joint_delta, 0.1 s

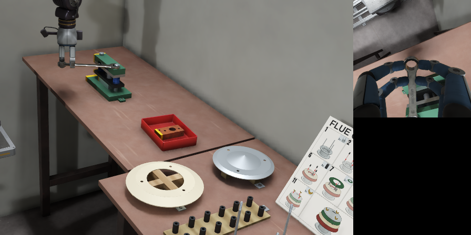R joints -19 6 126 0 48 -49, 670 123 980, 0 -1 -100, 37 93 -1, 20, tips 18 -19 130, 18 18 130, -18 13 130, -18 -14 130. Torso joints 359. Camera 25 -1435 1650, 54 71 -45, 83 -55 10

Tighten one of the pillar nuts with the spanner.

R476523471507505600485t501519486i501470476m501475483r501527482
